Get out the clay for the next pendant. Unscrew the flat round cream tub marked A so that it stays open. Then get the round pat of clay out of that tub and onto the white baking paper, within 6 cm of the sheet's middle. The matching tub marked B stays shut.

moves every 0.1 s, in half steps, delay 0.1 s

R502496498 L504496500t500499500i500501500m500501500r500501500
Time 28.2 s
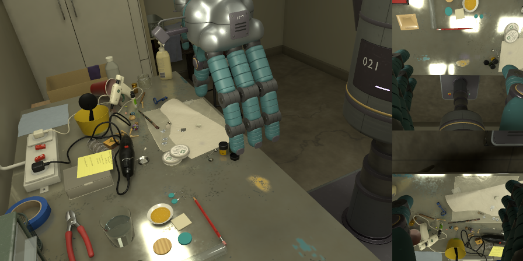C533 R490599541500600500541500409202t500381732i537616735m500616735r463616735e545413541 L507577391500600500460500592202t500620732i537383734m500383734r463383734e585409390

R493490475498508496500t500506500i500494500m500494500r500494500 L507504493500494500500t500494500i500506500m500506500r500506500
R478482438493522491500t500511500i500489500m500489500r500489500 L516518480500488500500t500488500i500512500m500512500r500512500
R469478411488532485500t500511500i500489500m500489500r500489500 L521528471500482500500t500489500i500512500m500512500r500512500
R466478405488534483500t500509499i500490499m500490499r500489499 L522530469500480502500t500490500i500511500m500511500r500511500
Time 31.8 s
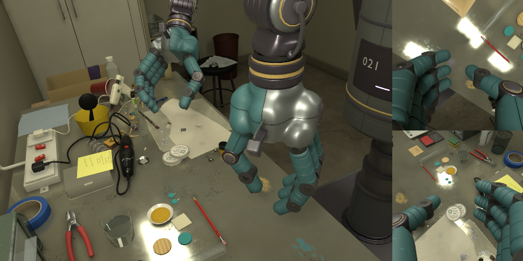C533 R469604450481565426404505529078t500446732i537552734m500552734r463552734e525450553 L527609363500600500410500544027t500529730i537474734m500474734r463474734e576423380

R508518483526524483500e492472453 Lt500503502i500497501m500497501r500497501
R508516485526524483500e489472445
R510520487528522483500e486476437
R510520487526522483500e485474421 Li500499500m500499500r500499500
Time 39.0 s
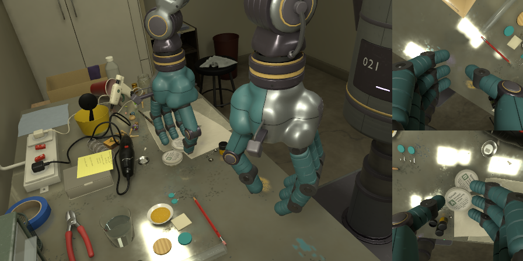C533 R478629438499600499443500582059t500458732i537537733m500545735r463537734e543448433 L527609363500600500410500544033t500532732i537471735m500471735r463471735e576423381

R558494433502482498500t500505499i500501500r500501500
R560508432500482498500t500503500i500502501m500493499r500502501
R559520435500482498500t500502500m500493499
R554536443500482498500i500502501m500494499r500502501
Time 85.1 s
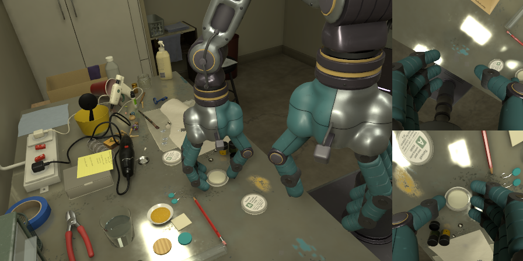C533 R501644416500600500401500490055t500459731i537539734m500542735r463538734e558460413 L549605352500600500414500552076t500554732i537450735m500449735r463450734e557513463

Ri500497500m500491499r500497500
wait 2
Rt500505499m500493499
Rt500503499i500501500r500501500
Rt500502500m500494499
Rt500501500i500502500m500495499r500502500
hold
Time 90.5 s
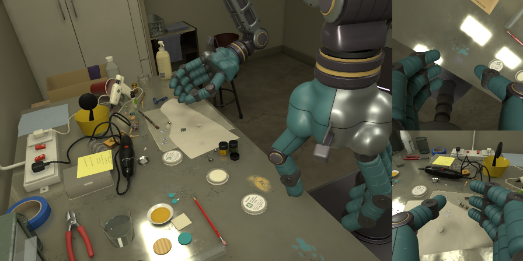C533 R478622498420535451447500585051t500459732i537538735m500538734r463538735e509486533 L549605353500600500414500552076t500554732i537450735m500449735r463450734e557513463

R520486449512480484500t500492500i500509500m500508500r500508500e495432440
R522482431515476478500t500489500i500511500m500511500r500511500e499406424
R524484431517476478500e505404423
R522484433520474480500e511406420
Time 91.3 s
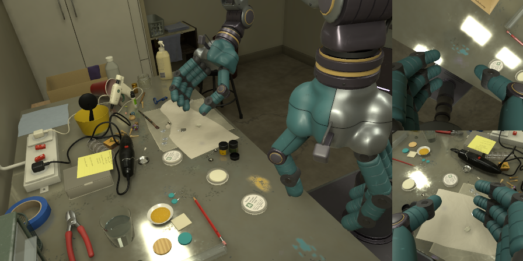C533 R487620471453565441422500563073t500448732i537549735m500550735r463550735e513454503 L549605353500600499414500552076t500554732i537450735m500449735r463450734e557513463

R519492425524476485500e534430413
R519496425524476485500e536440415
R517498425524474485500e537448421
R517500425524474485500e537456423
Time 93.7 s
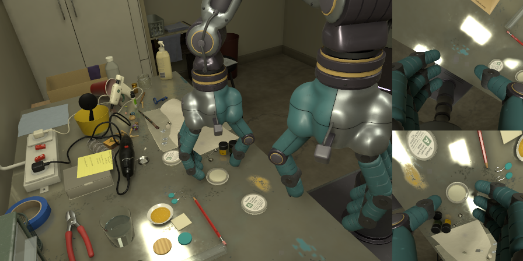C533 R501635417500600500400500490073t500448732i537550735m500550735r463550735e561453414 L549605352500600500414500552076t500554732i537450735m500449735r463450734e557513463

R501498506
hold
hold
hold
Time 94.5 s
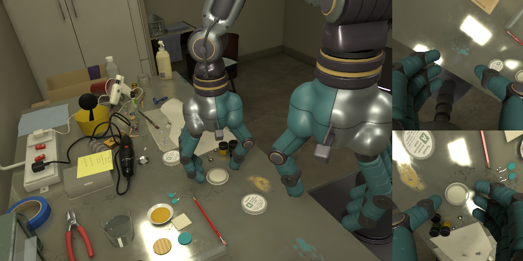C533 R501641418499600500401499490070t500450732i537548735m500548735r463549735e559457414 L549605352500600500414500552076t500554732i537450735m500449735r463450734e557513463

R502522500t500500499
R502516502t500500499
R502508500t500499500
hold
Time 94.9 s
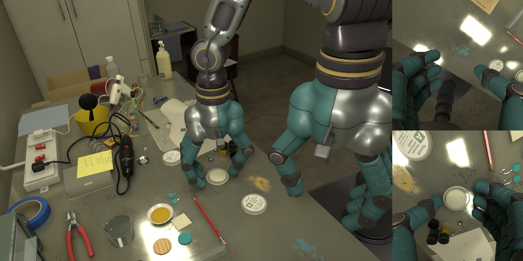C533 R501645417498600500401498490069t500451731i537548735m500548735r463548735e557459414 L549605352500600500414500552076t500554732i537450735m500449735r463450734e557513463

hold
R504504502498500504500t500501501i500497500m500497500r500497500
R504506502499500506500t500507501i500491500m500492500r500491500e491500507
Rt500511501i500488500m500488500r500488500e491502507
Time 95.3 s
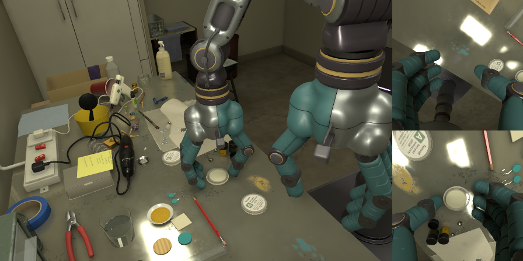C533 R501644417498600500401498489067t500451731i537546735m500547735r463546735e557459414 L549605352500600500414500552076t500554732i537450735m500449735r463450734e557513463

R500506502501500506500t500510501i500495500m500490500r500494500
Rt500505500i500495500m500495500r500495500
R496508500t500502499i500499499m500499499r500499499
Rt500504498i500498499m500498499r500498499
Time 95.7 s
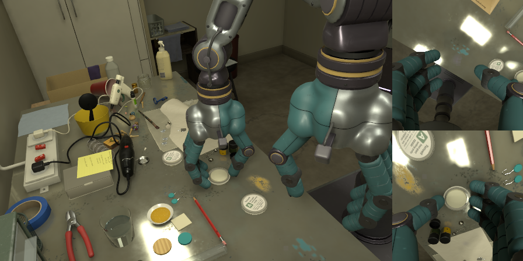C533 R502644417498600500401498489056t500455732i537537735m500539735r463536735e557459414 L549605352500600500414500552076t500554732i537450735m500449735r463450734e557513463

Rt500507498i500498499m500497499r500498499
Rt500508499i500498500r500498500
hold
Rr500499500
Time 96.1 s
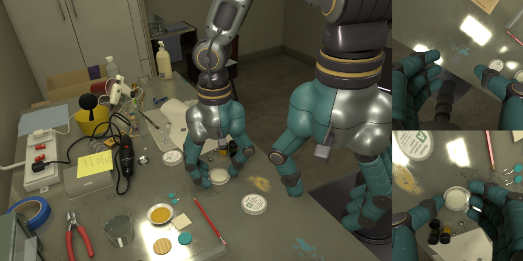C533 R502644417498600500401498489055t500456731i537535734m500539735r463534734e557459414 L549605352500600500414500552076t500554732i537450735m500449735r463450734e557513463

Rm500496499
Ri500499500r500499500
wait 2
R494508501498502500500t500506499
R494508501500502496500t500505499i500501500r500501500
R494506501500500498500
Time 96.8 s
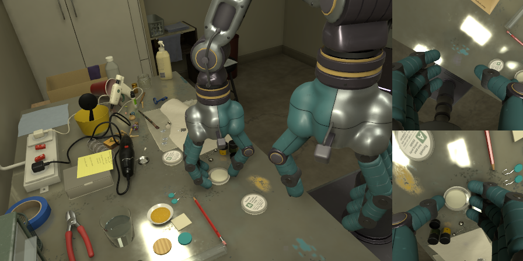C533 R501645418500600500400500490055t500456731i537534734m500539734r463533734e557460414 L549605352500600500414500552076t500554732i537450735m500449735r463450734e557513463

Rt500504500m500497500
R502504500
hold
Ri500501500
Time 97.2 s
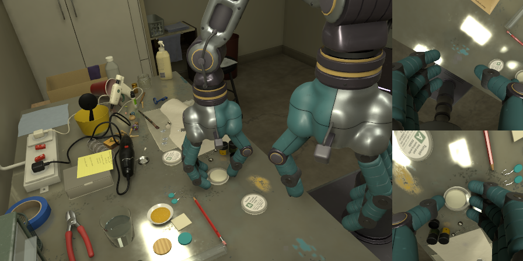C533 R501645417500600500401500490055t500456732i537535734m500539734r463534734e557460414 L549605352500600500414500552076t500554732i537450735m500449735r463450734e557513463

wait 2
R500500500
R500496500
R502490502
R502484502t500504499i500499500m500496499
R502480502
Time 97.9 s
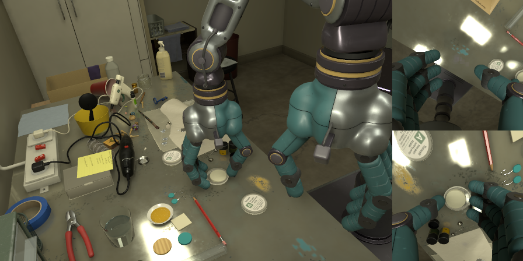C533 R501644417500600500401500490055t500457732i537536734m500540735r463534734e557459414 L549605352500600500414500552076t500554732i537450735m500449735r463450734e557513463

R502478502
hold
hold
hold
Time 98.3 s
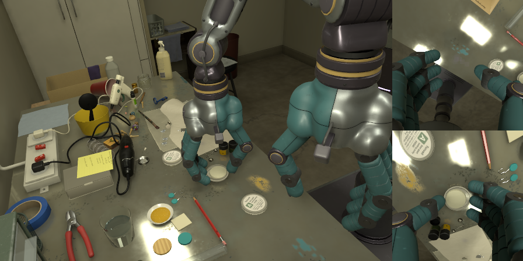C533 R501641417500600500401499490055t500457732i537535734m500540735r463534734e558457414 L549605352500600500414500552076t500554732i537450735m500449735r463450734e557513463

R500496500
hold
R501490506
R497484512
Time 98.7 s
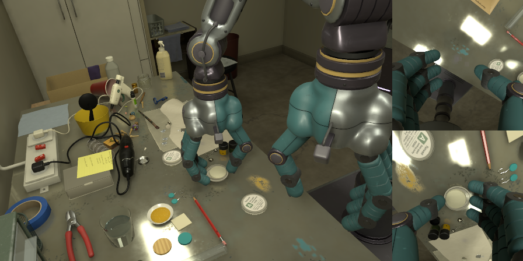C533 R501641417500600500401500490055t500457732i537535734m500540735r463534734e558457414 L549605352500600500414500552076t500554732i537450735m500449735r463450734e557513463

R494476517494508499500
R492474521486514498500e443464563
R491474529480520498500e415452601
R490474537476522499500e404450626
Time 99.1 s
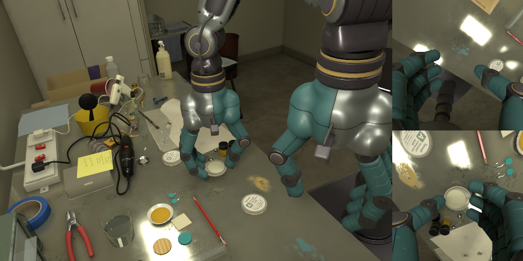C533 R499637421500600494400499496055t500457732i537535734m500540735r463534734e549449426 L549605352500600500414500552076t500554732i537450735m500449735r463450734e557513463

R489476544474522499500e401460645
R489476546474522499500e406466656
R490478550474522501500e421478650
R490478552474522501500e439490632
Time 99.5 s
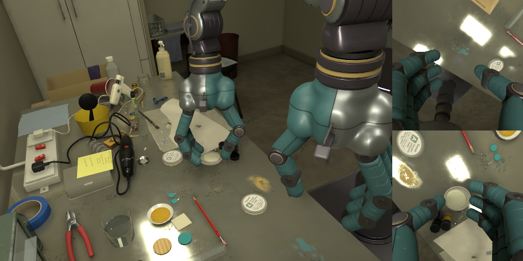C533 R497632428497597477401499512055t500457732i537535734m500540735r463534734e531439456 L549605352500600500414500552076t500554732i537450735m500449735r463450734e557513463

R493482555474522501500e454500604
R491484556472522503500
R491486558475522507500
R489488558477522507500
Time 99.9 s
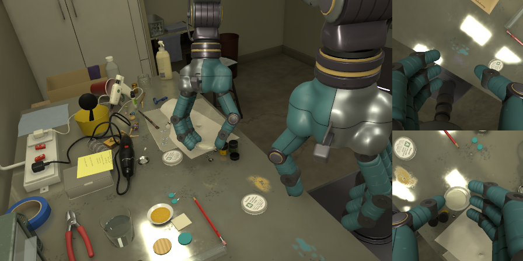C533 R494629439489591461404500528055t500457732i537535734m500540735r463534734e524439473 L549605353500600500414500552076t500554732i537450735m500449735r463450734e557513463

R492490537484514504500
hold
hold
R505498495502500500500
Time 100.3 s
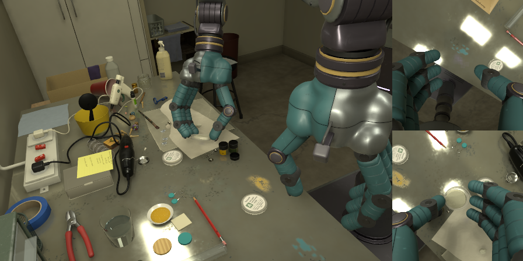C533 R492627445483587454407501536055t500457732i537535734m500540735r463534734e522441479 L548605353500600500414500552076t500554732i537450735m500449735r463450734e557513463

hold
hold
R502496500
hold
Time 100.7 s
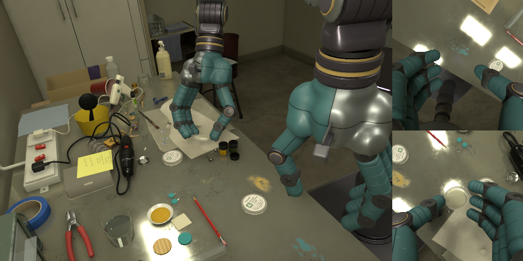C533 R492628445483587454407500536055t500457732i537535734m500540735r463534734e522440478 L549605353500600500414500552076t500554732i537450735m500449735r463450734e557513463

R501494510494506503500
R496492533487514506500m500494499e485522524
R493490555481520510500
R488490566477522513500
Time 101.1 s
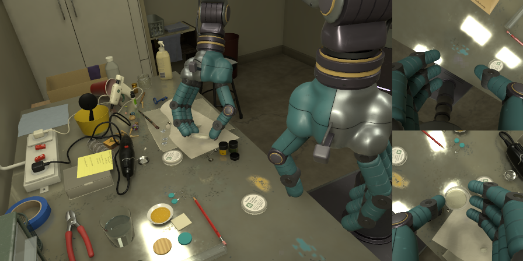C533 R491627449478584451409500542055t500457732i537535734m500540735r463534734e520443483 L549605352500600500414500552076t500554732i537450735m500449735r463450734e557513463

R486490570477524513500
R486492570477522513500e467554576
R486492568478522515500e469560576
R488494568478522517500e471566578
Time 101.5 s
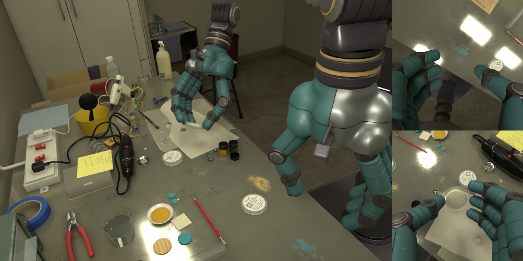C533 R487625463462573444417500556055t500457732i537535734m500540735r463534734e514451498 L549605353500600500414500552076t500554732i537450735m500449735r463450734e557513463

R488494568480524517500e477568577
R490494566480524517500e479570577
R490494564480522519500e481574577
R488494566482522520500e487580576
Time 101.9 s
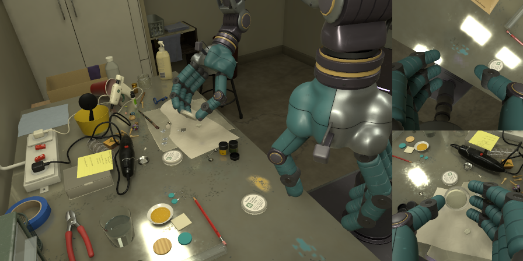C533 R484624475447562442426500567055t500457732i537535734m500540735r463534734e511461510 L549605353500600500414500552076t500554732i537450735m500449735r463450734e557513463

R490498566482522518500e491578576
R490496564482524520500e495580573
R489494562483524522500e498584569
R493496559485522522500
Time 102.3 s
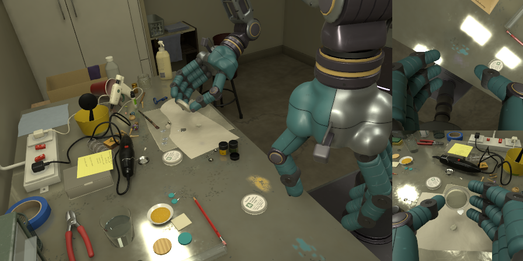C533 R480623488431547445438500578055t500457732i537535734m500540735r463534734e509475525 L549605353500600500414500552076t500554732i537450735m500449735r463450734e557513463

R495496545485516524500
R499500522481508528500
R502504504480504533500
R504506500478502535500e526626565
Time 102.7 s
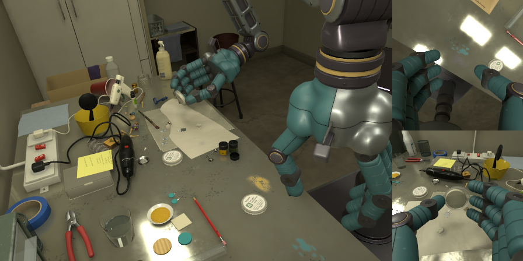C533 R478622498418525449447500585055t500457732i537535734m500540735r463534734e511498539 L549605353500600500414500552076t500554732i537450735m500449735r463450734e557513463

R504504498478500535500e537618576
R504502502480500533500e545610575
R506502499483500530500e546598563
R504504498485500526500e549590559
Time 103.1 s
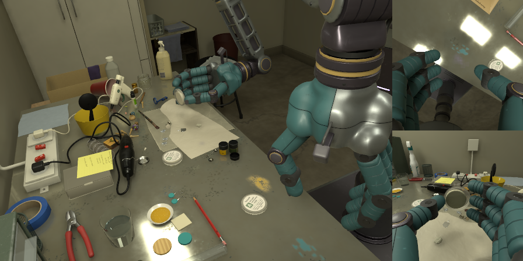C533 R478623498415498448448500585055t500457732i537535734m500540735r463534734e519520554 L549605353500600500414500552076t500554732i537450735m500449735r463450734e557513463

R502502498485498524500e543578543
R502500500488498520500e538566530
R504500498490500515500e531552520
R502498498492500513500e528544517
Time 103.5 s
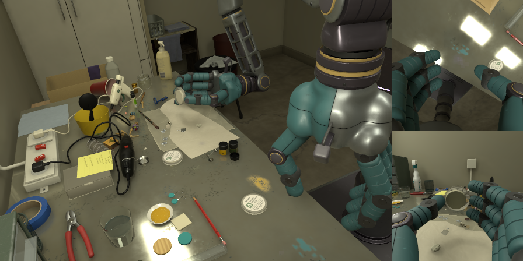C533 R478623498417478449447500585055t500457732i537535734m500540735r463534734e527534561 L549605353500600500414500552076t500554732i537450735m500449735r463450734e557513463

R504500498495500509500
hold
R504496498
hold
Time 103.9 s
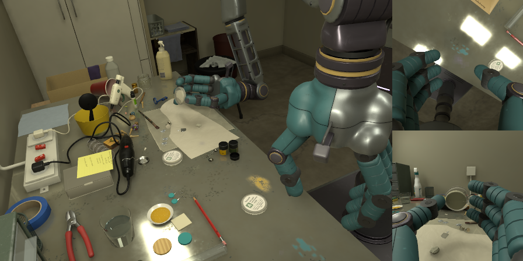C533 R478623498418472450448500585055t500457732i537535734m500540735r463534734e530539562 L549605353500600500414500552076t500554732i537450735m500449735r463450734e557513463

hold
hold
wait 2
R503494496
hold
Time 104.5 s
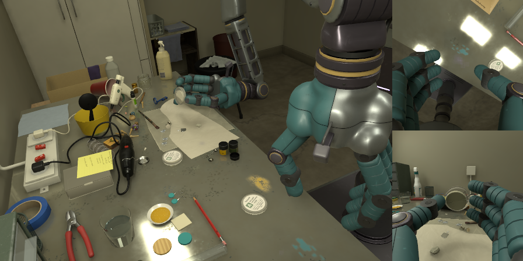C533 R478623498418473450448500585055t500457732i537535734m500540735r463534734e529538562 L549605353500600500414500552076t500554732i537450735m500449735r463450734e557513463

hold
R502496498
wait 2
R504490502497500506500e511514509
R506482503493502511500e522524517
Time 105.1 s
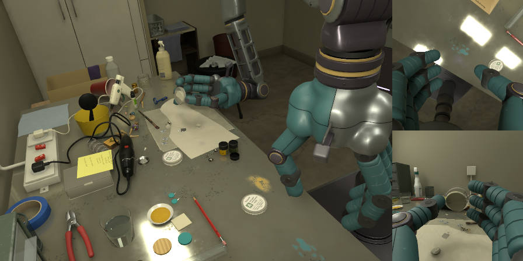C533 R478623497418472450448500585055t500457732i537535734m500540735r463534734e530539563 L549605353500600500414500552076t500554732i537450735m500449735r463450734e557513463

R506478503493504513500e525526521
R502474502493504513500e522524517
R502478500493504511500e522524514
R504482500495504509500e522524514
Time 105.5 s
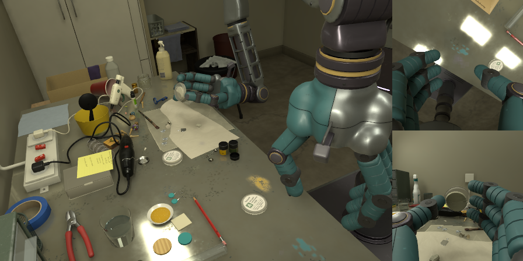C533 R478618498420463454450500587055t500457732i537535734m500540735r463534734e535543567 L549605353500600500414500552076t500554732i537450735m500449735r463450734e557513463

R504488500497504506500e515518508
Re506510503
hold
hold
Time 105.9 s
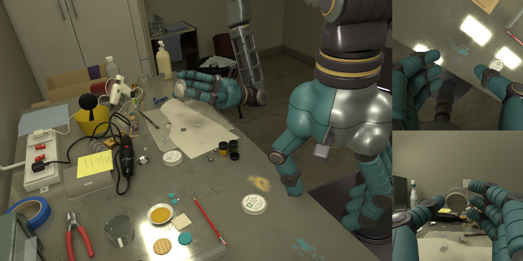C533 R479617498420459457452500588055t500457732i537535734m500540735r463534734e536545568 L549605353500600500414500552076t500554732i537450735m500449735r463450734e557513463

hold
hold
hold
hold
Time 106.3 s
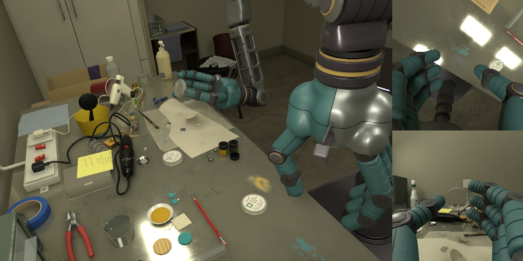C533 R479617498420459456452500588055t500457732i537535734m500540735r463534734e536545568 L549605353500600500414500552076t500554732i537450735m500449735r463450734e557513463

hold
hold
hold
hold
R502496496502500498500
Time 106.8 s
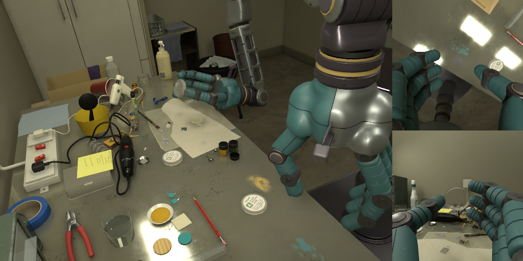C533 R479617498420459456452500588055t500457732i537535734m500540735r463534734e536545568 L549605353500600500414500552076t500554732i537450735m500449735r463450734e557513463

R500488486508500487500e496464521
R501480476515500474500e483422530
R502474469518500468500
R502478466518496466500
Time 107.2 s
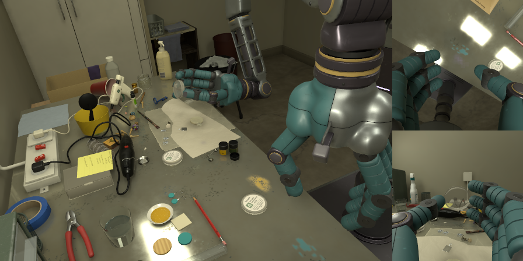C533 R478615494414476454453500588055t500457732i537535734m500540735r463534734e533532572 L549605353500600500414500552076t500554732i537450735m500449735r463450734e557513463

R498480466519490470500
R498482470517484472500
R497484472517480474500
R495486472517480474500
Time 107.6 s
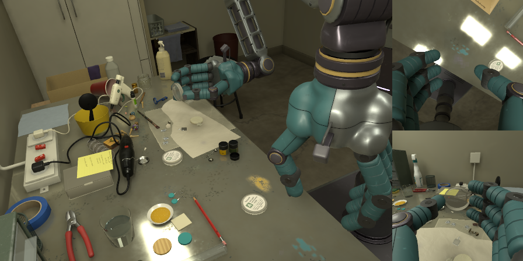C533 R478613487416501446446500584055t500457732i537535734m500540735r463534734e526509571 L549605353500600500414500552076t500554732i537450735m500449735r463450734e557513463

R494486468519480476500
R494486468521480475500
R492486467521478475500
R492488467523478473500
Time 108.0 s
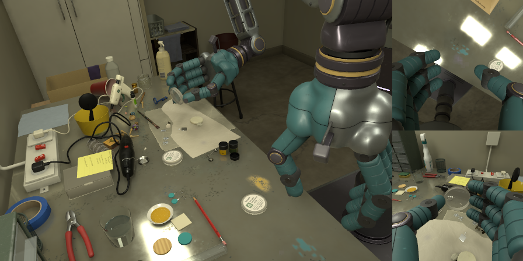C533 R476612481425520438436500577055t500457732i537535734m500540735r463534734e523491567 L549605353500600499414500552076t500554732i537450735m500449735r463450734e557513463

R492492465523480475500
R492492465523480477500
R492494467525480477500
R490494467528482479500
